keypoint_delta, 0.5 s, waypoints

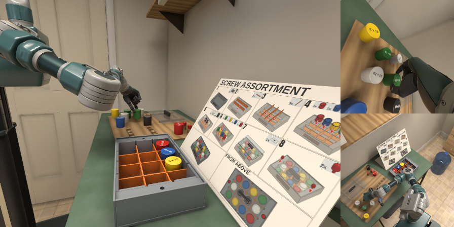R -188 204 879, 42 91 -4, 7 1 100, 22, tips 15 21 124, 15 71 125, 6 43 69, -10 40 61, -21 40 56. Base. Camera 1162, 1 25 97, 100 -3 0

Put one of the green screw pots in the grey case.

R531448428497501508498501479t501519496i502483495m500500495r500501495l500501497 B500500500
